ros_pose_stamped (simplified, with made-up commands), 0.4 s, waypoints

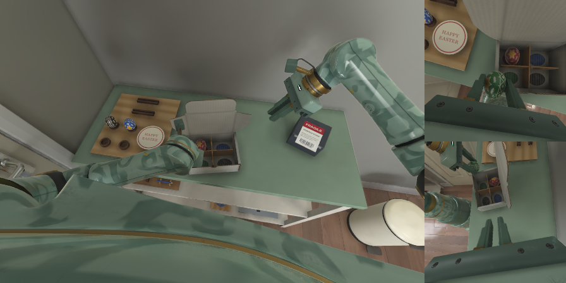R 469 -69 229, -16 50 -85, 95 32 1, 12. L 325 171 103, 38 17 -91, 16 -98 -11, 42. Base. Head 15 60. Camera 91 17 665, 48 13 -87, 26 -97 0
right_pose: {position: {x: 0.4690, y: -0.0695, z: 0.2295}, orientation: {x: -0.559, y: -0.784, z: -0.161, w: 0.218}}
right_gripper: {position: 0.0122}
left_pose: {position: {x: 0.3248, y: 0.1708, z: 0.1032}, orientation: {x: -0.974, y: -0.069, z: -0.202, w: 0.072}}
left_gripper: {position: 0.0422}
base: {forward: 0.0000, left: 0.0000, turn_left: 0.000}
head: {pan: 0.260, tilt: 1.048}

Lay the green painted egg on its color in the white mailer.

right_pose: {position: {x: 0.4690, y: -0.0692, z: 0.2291}, orientation: {x: -0.559, y: -0.784, z: -0.161, w: 0.218}}
left_pose: {position: {x: 0.3459, y: 0.1254, z: 0.0940}, orientation: {x: -0.965, y: -0.161, z: -0.203, w: 0.037}}
left_gripper: {position: 0.0399}
